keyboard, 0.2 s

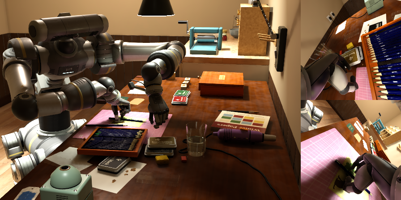R -131 540 1421, 15 99 -3, 34 -2 94, 13, tips 14 22 91, 14 57 92, 5 36 62, -8 34 55, -18 33 49. L 7 486 1208, -8 99 8, -36 -10 93, 10, tips 14 -23 90, 14 -55 92, 5 -36 62, -8 -34 56, -18 -33 50. Camera 545, 0 30 95, 100 1 0

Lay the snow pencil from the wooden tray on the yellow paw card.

R> a1 r18 s4 e1 x13 thumb 2 13 -6 index 2 -13 -8 middle 0 0 -3 ring 0 0 -2 little 0 1 -2 L> q1
